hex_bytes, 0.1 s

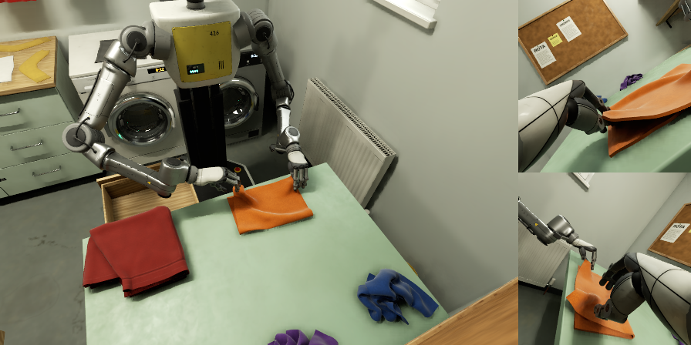R -73 859 676, 51 86 5, 86 -51 5, 38, tips 14 23 134, 25 77 135, 6 77 135, -11 78 132. L 199 916 732, 10 75 -65, -19 66 73, 0, tips 19 -52 133, 28 -60 137, 5 -41 130, -11 -51 132. Base. Camera 1748, 3 75 66, 100 -5 0

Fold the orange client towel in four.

8327EA7E87D77AE8B7A0380181680E7F38048017F3808801800800800800800800800800800FFF800800800800800800800800800800800800800800800
